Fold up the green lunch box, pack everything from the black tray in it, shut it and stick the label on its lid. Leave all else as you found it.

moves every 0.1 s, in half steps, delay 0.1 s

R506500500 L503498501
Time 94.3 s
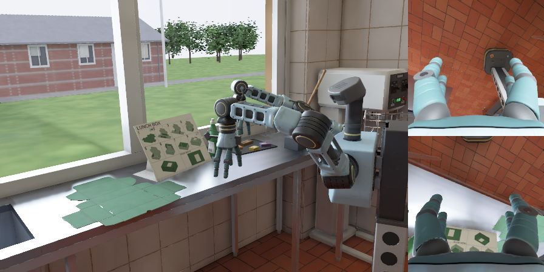C513 R541596654500600500454500411111t519434631i519566631m481566631r481434631e610574657 L520603557500600500546500589112t519566631i519434631m481434631r481566631e581559511

R506498500e499500498 L504496501
R505492503e497494499 L504490501e497492503
R505482503e497484499 L504480501e499482503
R505470503e497472499 L503468501e497470503
R506458500e499460498 L503458501e497458503
R506448500e497454491 L504446501e497450503
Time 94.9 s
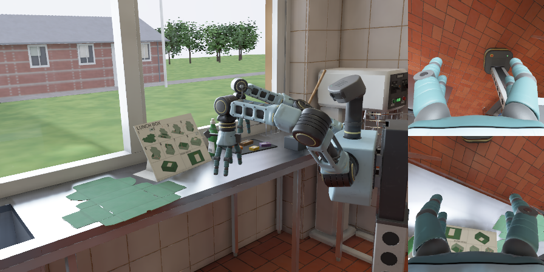C513 R541593654500600500454500411111t519434631i519566631m481566631r481434631e610570657 L520599557500600500546500589112t519566631i519434631m481434631r481566631e581555511

R504438501e491456472 L504438501e499444504
R504434501e491456465 L504432501e497440505
R504432501e492452471 L503430501e498440507
R506438500e496446487 L503434501e497440505
R505438503e498444494 L503436501e497440505
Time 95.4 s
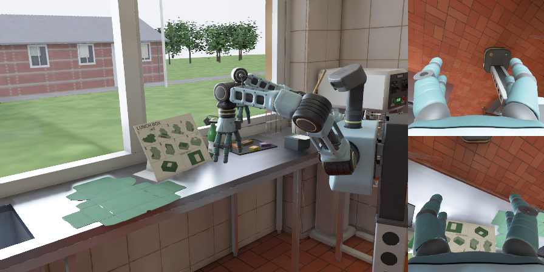C513 R541580654500600500454500411111t519434631i519566631m481566631r481434631e609559652 L520586557500600500546500589112t519566631i519434631m481434631r481566631e581543512

R504440501e500442500 L503438501e499442503
R504440501e501442502 L504440501e499442503
R506442500e501442502 L504440501e499442503
R506442500e500442500 L504440501e499442503
R506440500e500442500 L503440501e497442503
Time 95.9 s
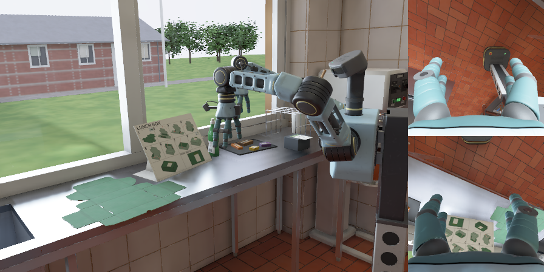C513 R541567654500600500454500411111t519434631i519566631m481566631r481434631e609547652 L520574557500600500546500589112t519566631i519434631m481434631r481566631e581531512

R504440501e500442500 L503438501e497442503
R505440503e501442502 L503438501e497440503
R505438503e499442498 L504436501e499440504
R507438502e499442498 L504438501e499440504
R506440500e500442500 L504438501e499440503
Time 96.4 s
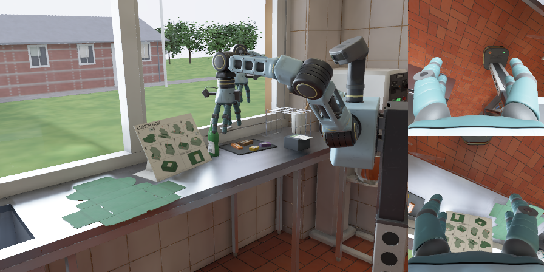C513 R541555654500600500454500411111t519434631i519566631m481566631r481434631e609534652 L520561557500600500546500589112t519566631i519434631m481434631r481566631e581518512

R506440500e500442500 L504438501e497442503
R504440501e500442500 L504438501e497442503
R505440503e501442502 L504440501e497442503
R505440503e501442502 L504440501e497440503
R507440502e500442500 L503438501e497440505
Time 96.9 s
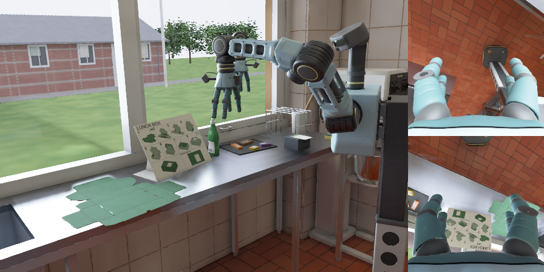C513 R541542654500600500454500411111t519434631i519566631m481566631r481434631e609522652 L520549557500600500546500589112t519566631i519434631m481434631r481566631e581506512

R506442500e499442503 L503438503e497440505
R506444500e501440508 L505442503e497442503
R506450500e506434532 L504448501e498444501
R507460502e507440535 L504458501e497452499
R507470502e506458525 L504468501e496464501
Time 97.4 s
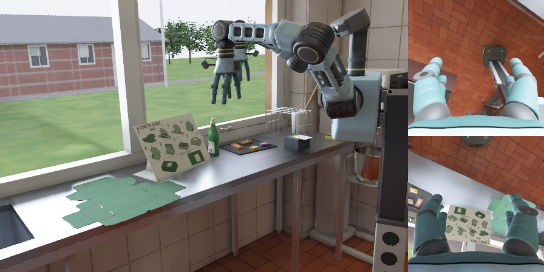C513 R541531654500600500454500411111t519434631i519566631m481566631r481434631e610509656 L520537557500600500546500589112t519566631i519434631m481434631r481566631e581494511

R507482502
hold
hold
hold
hold
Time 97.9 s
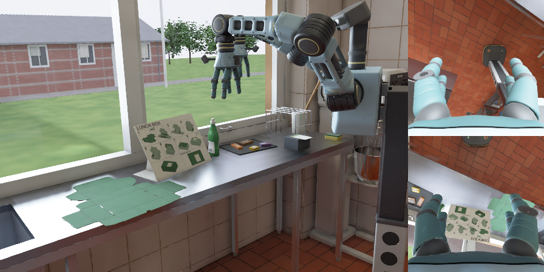C513 R541528654500600500454500411111t519434631i519566631m481566631r481434631e610506657 L520535557500600500546500589112t519566631i519434631m481434631r481566631e581491511

L505496503
hold
hold
B501503499
B503507497
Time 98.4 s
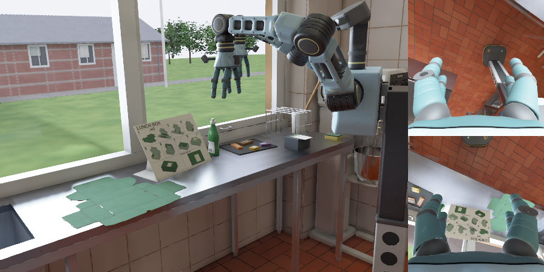C513 R541528654500600500454500411111t519434631i519566631m481566631r481434631e610506656 L520534557500600500546500589112t519566631i519434631m481434631r481566631e580491511

B506512496
B508517494
B510522492
B511526491
B513530490
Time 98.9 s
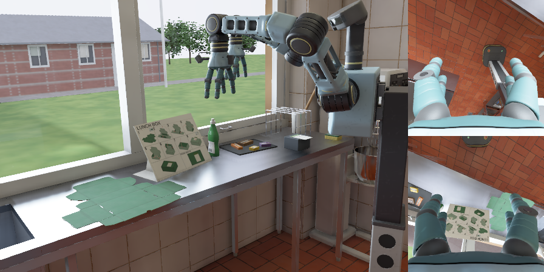C513 R535528651500600500452500412111t519434631i519566631m481566631r481434631e603506651 L512534555500600500548500588112t519566631i519434631m481434631r481566631e570491506

B516534488
B518538486
B519542485
B520545484
B522548482
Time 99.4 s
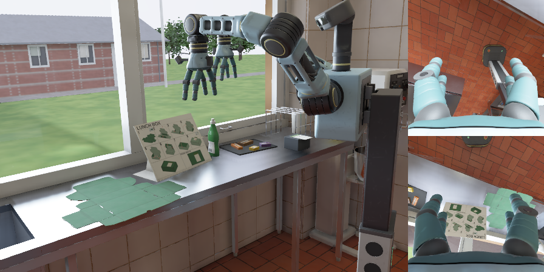C513 R521528644500600500448500415111t519434631i519566631m481566631r481434631e588506639 L493534548500600500552500585112t519566631i519434631m481434631r481566631e547491497

B524551481
B525554481
B525556480
B526557479
B527558479
